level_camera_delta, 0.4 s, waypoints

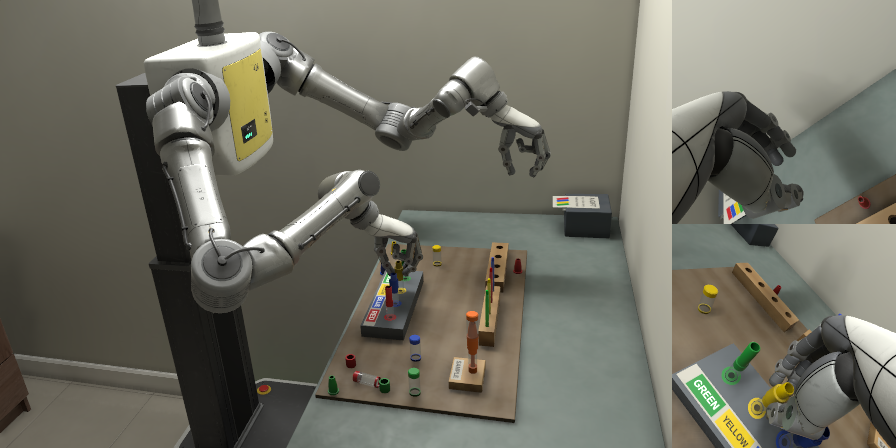R 72 696 1245, 2 100 0, 100 -2 6, 16, tips 16 33 134, 26 65 135, 7 64 136, -11 46 61. L 370 536 1366, 1 100 0, -96 1 29, 30, tips 15 -28 134, 26 -73 135, 7 -74 135, -11 -44 71. Camera 793, -4 42 91, 100 10 0

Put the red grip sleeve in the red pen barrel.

R497452494500502500522t498491500i500512500m500514500r500497509 L500500500500500500499t500499500i500501500m500501500r500500499
